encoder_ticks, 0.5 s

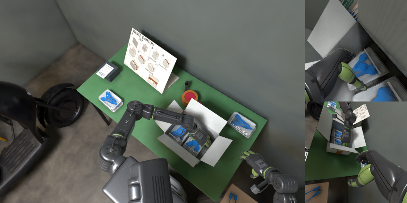R joints 45 68 -28 112 98 -79 -24, 421 -275 268, 0 1 -100, 50 87 1, 71, tips 15 4 124, 21 89 126, 4 90 125, -13 91 122, -28 92 108. L joints 64 25 -85 91 76 -53 -31, 447 -9 55, 11 9 -99, 2 100 10, 96, tips 15 15 122, 21 -104 125, 4 -109 124, -13 -110 120, -28 -107 101. Torso joints 451. Base. Camera 47 -91 1311, 32 34 -89, 63 -77 -7
2563,2817,1729,3325,3159,1147,1775,71,15,4,124,21,89,126,4,90,125,-13,91,122,-28,92,108,2775,2334,1077,3083,2917,1444,1694,96,15,15,122,21,-104,125,4,-109,124,-13,-110,120,-28,-107,101,451,0,0,2048

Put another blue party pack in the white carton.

2562,2809,1717,3308,3120,1161,1807,95,15,-12,122,21,107,123,4,108,123,-13,108,120,-28,104,101,2788,2344,1086,3104,2924,1427,1704,96,15,15,122,21,-109,123,4,-109,123,-13,-110,120,-28,-107,101,451,0,0,2048
